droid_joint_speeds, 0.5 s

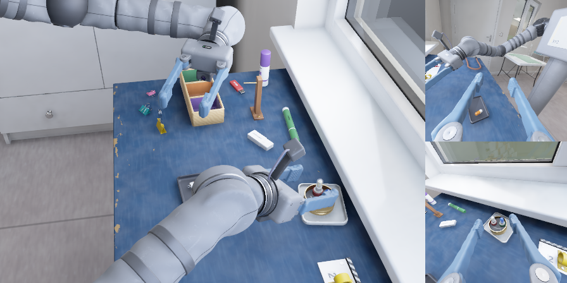R joints 43 19 -43 78 -156 47 -7, 765 -53 83, 74 46 -50, 52 -85 0, 65. L joints 61 26 -60 45 -83 128 -142, 559 103 181, -45 -88 -11, -89 45 5, 62. Camera 488 -600 713, 13 73 -67, 98 -17 0

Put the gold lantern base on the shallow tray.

[-0.02, 0.11, 0.02, 0.22, -0.04, 0.14, 0.06, 0.48, 0.00, 0.00, 0.00, 0.00, 0.00, 0.00, 0.00, 0.50]
